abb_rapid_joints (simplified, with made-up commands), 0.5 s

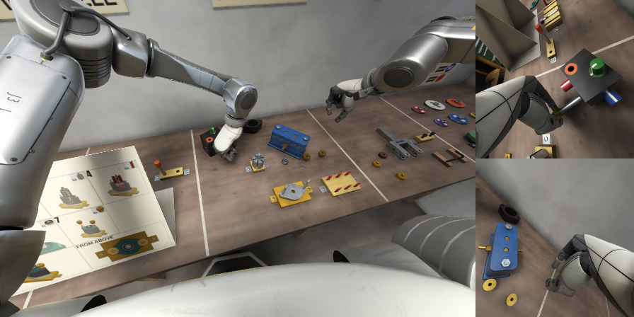R joints 112 102 -115 116 -100 47 -151, 533 -416 1018, 2 -15 -99, 99 14 0, 13, tips 15 30 134, 17 72 135, 7 47 80, -11 43 71. L joints 105 22 -109 82 -59 77 5, 515 -50 892, 8 -31 -95, 47 -83 31, 4, tips 16 -37 134, 17 -66 135, 7 -48 68, -11 -47 60. Torso joints 674. Base. Head -9 52. Camera 129 -15 1365, 61 -9 -79, -15 -99 0
T_ROB_R: MoveAbsJ [111.8,102.3,-114.7,115.7,-100.3,47.5,-150.5], v10, fine, tool0;
T_ROB_R: g_MoveTo 12.5;
T_ROB_R: Set_thumb [15.3,30.5,133.9];
T_ROB_R: Set_index [16.7,71.6,135.3];
T_ROB_R: Set_middle [7.1,46.9,79.8];
T_ROB_R: Set_ring [-10.6,43.1,71.2];
T_ROB_L: MoveAbsJ [105.5,21.8,-109.4,82.1,-58.9,76.8,4.9], v10, fine, tool0;
T_ROB_L: g_MoveTo 3.5;
T_ROB_L: Set_thumb [16.4,-37.2,133.9];
T_ROB_L: Set_index [16.8,-65.5,134.8];
T_ROB_L: Set_middle [7.5,-48.3,67.9];
T_ROB_L: Set_ring [-10.8,-46.8,60.4];
Set_torso [673.7];
Set_base [0.0,0.0,0.0];
Set_head [-8.8,52.0];

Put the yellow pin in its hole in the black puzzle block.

T_ROB_R: Set_thumb [15.4,30.6,133.9];
T_ROB_R: Set_index [16.7,71.3,135.2];
T_ROB_R: Set_middle [7.0,47.0,79.9];
T_ROB_R: Set_ring [-10.6,43.3,70.9];
T_ROB_L: MoveAbsJ [105.1,22.3,-109.5,80.9,-59.0,77.4,3.4], v30, fine, tool0;
T_ROB_L: g_MoveTo 0.0;
T_ROB_L: Set_thumb [17.4,-54.3,128.1];
T_ROB_L: Set_index [19.6,-50.5,129.4];
T_ROB_L: Set_middle [7.4,-48.3,67.9];
T_ROB_L: Set_ring [-10.8,-46.9,60.4];
Set_head [-8.8,51.8];
